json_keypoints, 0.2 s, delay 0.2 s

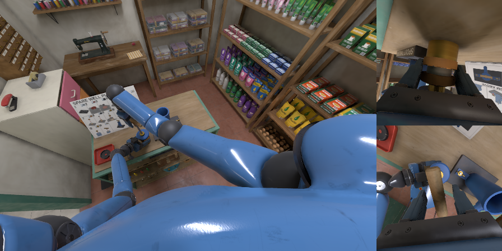R 577 194 282, 0 0 -100, 77 -64 0, 56. L 574 197 63, 61 -62 -50, 71 70 0, 67. Base. Camera 97 -16 901, 51 -13 -85, -24 -97 0
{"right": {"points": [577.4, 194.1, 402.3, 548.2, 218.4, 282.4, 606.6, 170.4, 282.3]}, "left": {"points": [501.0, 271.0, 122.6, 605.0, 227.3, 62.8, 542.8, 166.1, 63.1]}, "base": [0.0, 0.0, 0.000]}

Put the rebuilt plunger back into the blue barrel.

{"right": {"points": [577.9, 195.2, 426.1, 542.8, 209.3, 306.1, 612.9, 180.9, 306.1]}, "left": {"points": [501.7, 270.4, 122.8, 602.0, 223.5, 62.4, 546.6, 169.0, 62.7]}, "base": [0.1, 0.2, 0.000]}
